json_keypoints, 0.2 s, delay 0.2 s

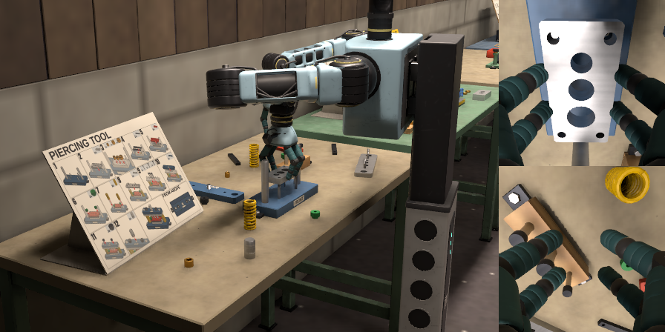R 423 -239 120, 0 0 -100, 75 -67 0, 30, tips 19 -23 131, 19 23 131, -19 23 131, -19 -23 131. L 299 46 90, 0 1 -100, 98 -17 0, 49, tips 19 32 130, 19 -33 131, -19 -33 131, -19 32 131. Base. Camera -301 1716 665, 37 -88 -30, -92 -38 -1
{"right": {"points": [423.1, -238.9, 240.3, 404.4, -222.3, 120.3, 441.5, -255.3, 120.2], "thumb": [18.6, -23.0, 131.2], "index": [18.6, 22.9, 131.1], "middle": [-18.6, 22.6, 130.9], "ring": [-18.6, -22.5, 130.9]}, "left": {"points": [299.6, 45.0, 209.6, 333.5, 40.1, 89.5, 265.4, 52.1, 89.7], "thumb": [18.6, 32.1, 130.4], "index": [18.6, -33.2, 130.8], "middle": [-18.6, -33.2, 130.8], "ring": [-18.6, 32.2, 130.9]}, "base": [0.0, 0.0, 0.000]}

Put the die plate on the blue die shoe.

{"right": {"points": [422.9, -239.1, 240.3, 404.0, -222.5, 120.3, 441.4, -255.8, 120.3], "thumb": [18.6, -23.2, 131.3], "index": [18.6, 23.2, 131.1], "middle": [-18.6, 22.9, 131.0], "ring": [-18.6, -22.9, 131.0]}, "left": {"points": [299.4, 44.7, 185.2, 325.9, 41.0, 65.2, 272.6, 50.5, 65.3], "thumb": [18.6, 5.6, 122.2], "index": [18.6, 7.3, 114.0], "middle": [-18.6, 7.6, 114.8], "ring": [-18.6, -7.6, 114.9]}, "base": [-0.1, -0.1, 0.000]}
